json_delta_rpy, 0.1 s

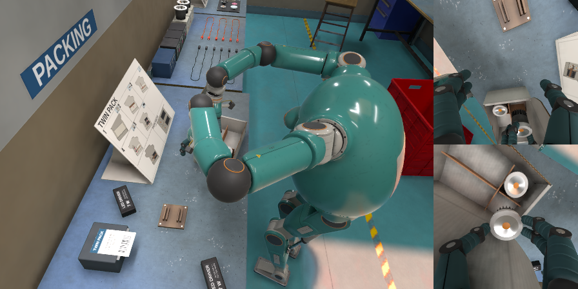R 434 153 145, 2 10 -99, -76 64 5, 50, tips 0 -34 145, 12 33 146, -12 33 147. L 382 312 159, 1 0 -100, 100 0 1, 119, tips 0 69 145, 12 -67 147, -12 -67 147. Base. Camera 33 882 901, 32 -63 -70, -87 -49 5

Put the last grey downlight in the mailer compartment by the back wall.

{"right": {"position": {"x": 3.5, "y": 0.9, "z": -7.1}, "grip": 0.28}}
